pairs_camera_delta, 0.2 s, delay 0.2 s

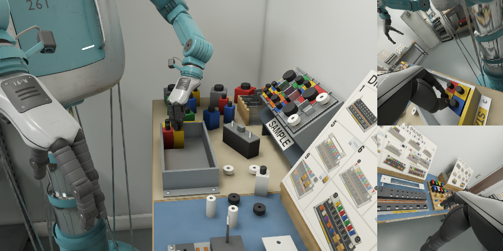R -145 75 379, 1 89 46, 77 29 -57, 96, tips 15 -12 123, 21 106 124, 4 106 125. L -30 -4 944, -2 89 45, 37 -41 83, 8, tips 16 -30 124, 17 -60 126, 6 -45 63. Base. Camera 512, -1 -89 -46

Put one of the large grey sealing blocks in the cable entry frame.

L: position x=-1 y=-25 z=+2 rotation rx=+0.1 ry=-1.0 rz=-0.3 grip=-1 thumb thumb_x=+0 thumb_y=-1 thumb_z=+0 index index_x=-1 index_y=-3 index_z=+0 middle middle_x=+0 middle_y=+1 middle_z=+7 | base forward=+0 left=+0 turn_left=+0.0
